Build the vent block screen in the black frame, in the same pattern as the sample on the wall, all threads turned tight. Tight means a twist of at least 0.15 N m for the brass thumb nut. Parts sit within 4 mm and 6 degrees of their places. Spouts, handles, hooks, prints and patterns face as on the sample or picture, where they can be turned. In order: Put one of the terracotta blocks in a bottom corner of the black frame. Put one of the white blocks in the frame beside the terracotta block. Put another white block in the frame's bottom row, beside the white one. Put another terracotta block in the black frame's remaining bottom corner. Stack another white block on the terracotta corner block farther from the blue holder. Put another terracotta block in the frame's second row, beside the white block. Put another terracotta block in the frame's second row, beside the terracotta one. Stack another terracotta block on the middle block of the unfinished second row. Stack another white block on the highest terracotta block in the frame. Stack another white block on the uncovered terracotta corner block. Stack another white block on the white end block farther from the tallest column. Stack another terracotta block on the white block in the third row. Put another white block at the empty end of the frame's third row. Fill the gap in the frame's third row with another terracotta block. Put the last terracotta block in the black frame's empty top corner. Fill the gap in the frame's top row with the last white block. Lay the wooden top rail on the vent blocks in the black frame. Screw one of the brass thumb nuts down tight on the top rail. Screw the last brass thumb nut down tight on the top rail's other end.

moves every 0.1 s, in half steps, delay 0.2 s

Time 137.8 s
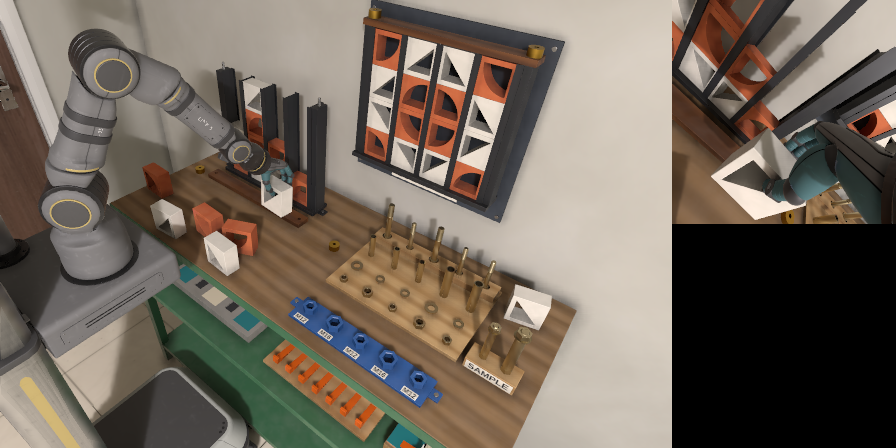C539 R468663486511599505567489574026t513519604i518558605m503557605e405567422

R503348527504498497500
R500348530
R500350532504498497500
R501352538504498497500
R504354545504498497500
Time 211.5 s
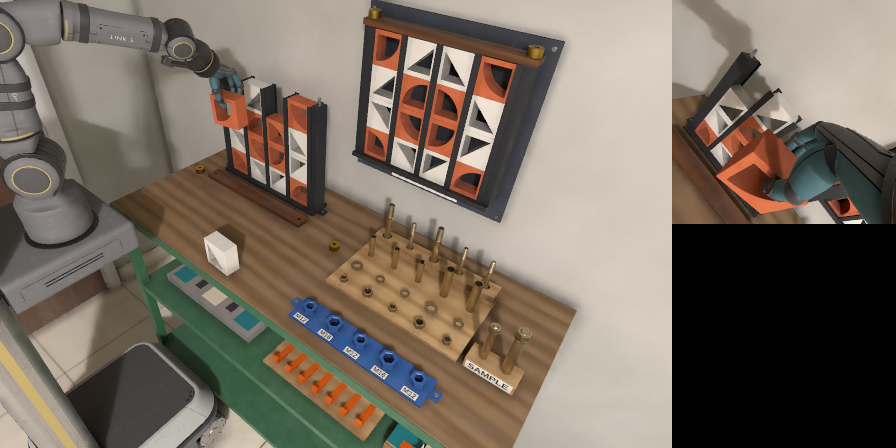C539 R433617514510599505555491583024t513520604i518557605m504556605e355563442

R470432625502516500500
R479442626502514498500
R490454626502512498500
R505470620
R518484609
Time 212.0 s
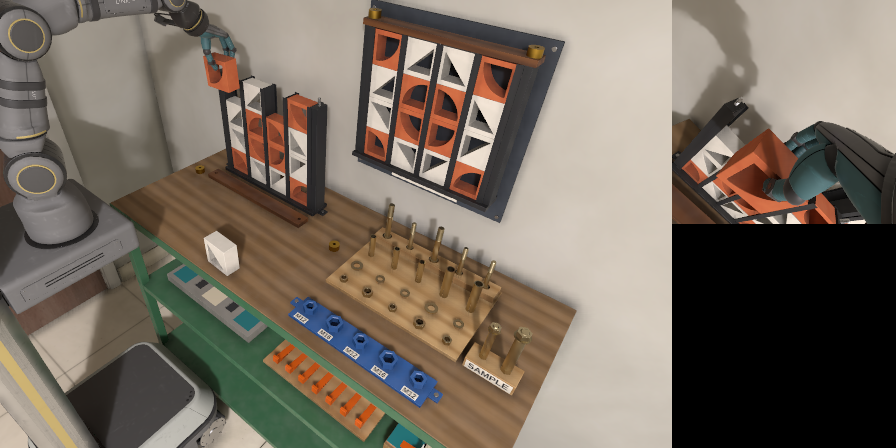C539 R427603539511599504563490577024t513520604i518557605m504556605e365566452

R527498590
R529506568
R523506543
hold
hold
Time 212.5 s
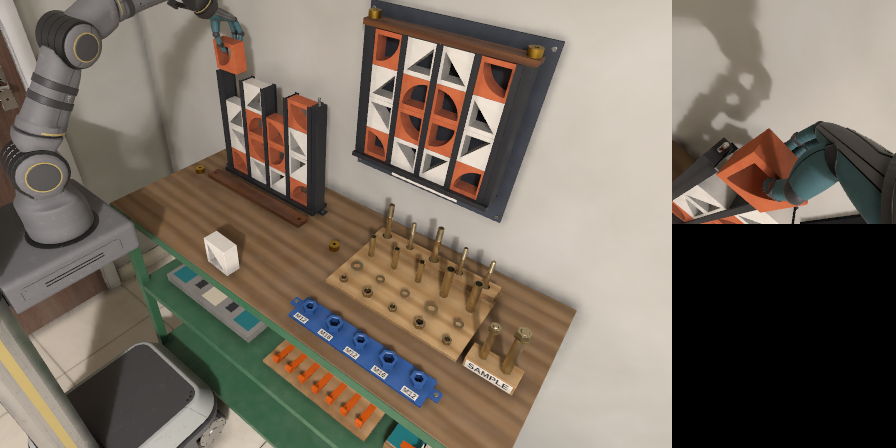C539 R430602558511599504565490575024t513520604i518557605m504556605e375575467

hold
hold
hold
hold
hold
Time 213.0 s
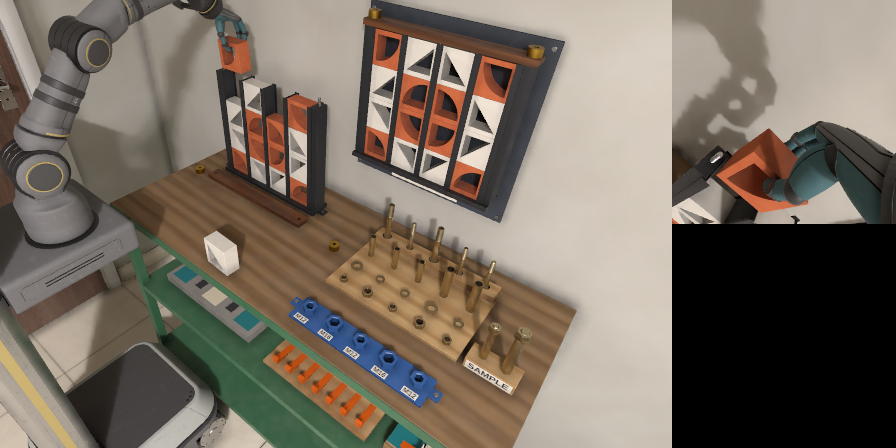C539 R431602560511599504565489575024t513520604i518557605m504556605e376576468

R501498496
hold
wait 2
Rt500510498m500499500
hold
hold
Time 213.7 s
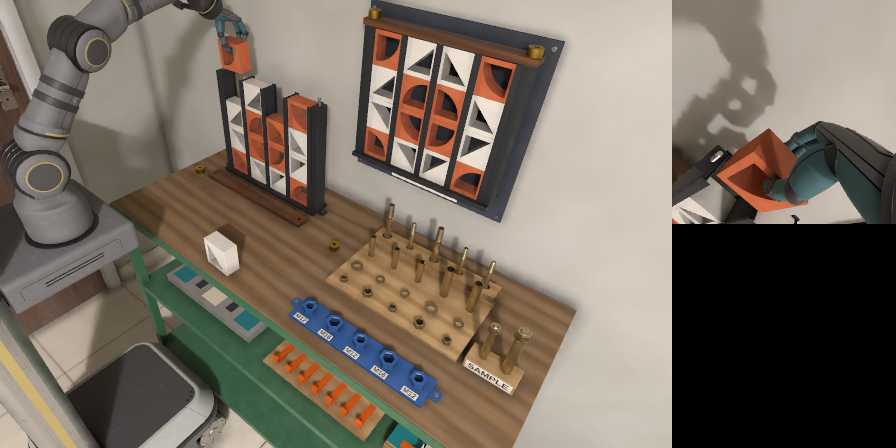C539 R431602559511599505565489575024t513520604i518557605m504556605e376576468

R500504498496502501500
R500510498493504505500
R500518500
R500522500
R500526498
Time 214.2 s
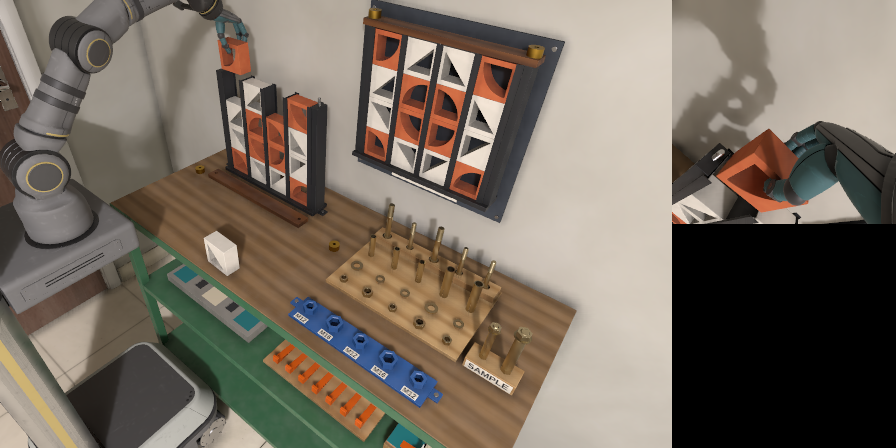C539 R431604559509600502566492574024t512520604i518557605m504556605e376577469

R500524498
R500518498
hold
hold
hold
